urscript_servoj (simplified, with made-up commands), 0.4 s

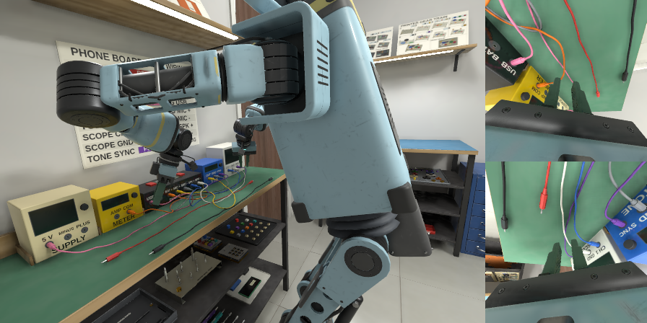R joints 109 43 -115 118 -122 85 -45, 450 -258 885, 27 -34 -90, 79 61 1, 20. L joints 106 41 -111 115 60 -87 136, 456 250 887, 24 35 -91, -83 56 0, 23. Torso joints 468. Base. Camera -157 659 1143, 54 -81 -22, -84 -54 -6
right: servoj([1.8984, 0.7420, -2.0147, 2.0575, -2.1288, 1.4801, -0.7802])
right: rq_move(208)
left: servoj([1.8562, 0.7175, -1.9439, 2.0056, 1.0508, -1.5248, 2.3664])
left: rq_move(202)
set_torso([0.468])
set_base([0.000, 0.000, 0.0000])

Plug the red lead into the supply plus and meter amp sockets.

right: servoj([1.8321, 0.6597, -1.9709, 2.0240, -2.0367, 1.5905, -0.4818])
left: servoj([1.8603, 0.9322, -1.9607, 2.0265, 1.0777, -1.5451, 2.4671])
left: rq_move(209)
